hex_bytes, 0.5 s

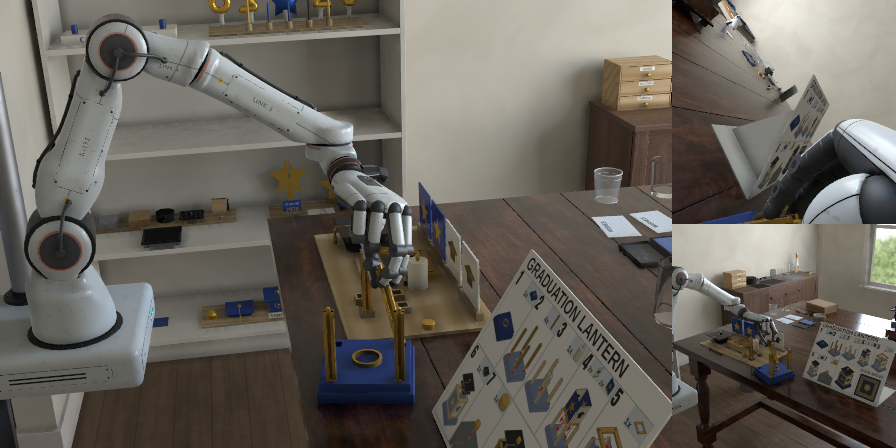R 54 632 1352, -4 88 -47, 59 -36 -72, 9, tips 21 51 176, 34 81 178, 9 82 178, -15 61 79, -31 60 72. Base. Camera 778, -1 37 93, 100 4 0

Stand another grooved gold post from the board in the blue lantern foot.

83198085CB337E96D7FFF800800800800800800800800800800800800800800800800800800
